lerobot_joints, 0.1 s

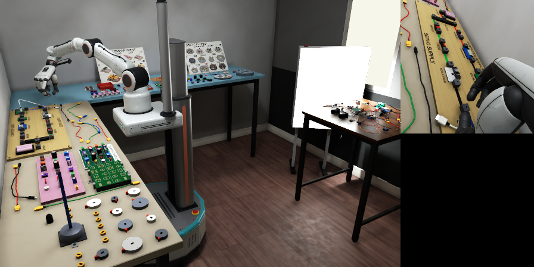R joints 62 60 44 -104 -117 105, 479 -511 948, 1 9 -100, 64 77 7, 14, tips 24 42 154, 24 92 157, 9 61 105, -14 57 94, -30 55 84. Torso joints 529. Base. Camera 517 1708 1516, -41 -83 -39, -89 45 -2
{"j1.pos": 61.8, "j2.pos": 60.4, "j3.pos": 43.6, "j4.pos": -104.1, "j5.pos": -117.0, "j6.pos": 105.2, "grip.pos": 10, "thumb_x.pos": 24.4, "thumb_y.pos": 41.9, "thumb_z.pos": 154.1, "index_x.pos": 24.5, "index_y.pos": 92.0, "index_z.pos": 156.5, "middle_x.pos": 8.8, "middle_y.pos": 61.4, "middle_z.pos": 105.2, "ring_x.pos": -13.8, "ring_y.pos": 56.9, "ring_z.pos": 93.6, "little_x.pos": -30.1, "little_y.pos": 55.4, "little_z.pos": 84.4, "t1.pos": 528.6, "forward.pos": 0.0, "left.pos": 0.0, "turn_left.pos": 0.0}

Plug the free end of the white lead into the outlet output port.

{"j1.pos": 61.6, "j2.pos": 63.8, "j3.pos": 40.7, "j4.pos": -106.3, "j5.pos": -116.6, "j6.pos": 109.0, "grip.pos": 10, "thumb_x.pos": 24.4, "thumb_y.pos": 41.9, "thumb_z.pos": 154.1, "index_x.pos": 24.4, "index_y.pos": 91.7, "index_z.pos": 156.4, "middle_x.pos": 8.7, "middle_y.pos": 61.6, "middle_z.pos": 105.6, "ring_x.pos": -13.8, "ring_y.pos": 57.0, "ring_z.pos": 93.5, "little_x.pos": -29.8, "little_y.pos": 55.3, "little_z.pos": 84.5, "t1.pos": 528.6, "forward.pos": 0.0, "left.pos": 0.0, "turn_left.pos": 0.0}
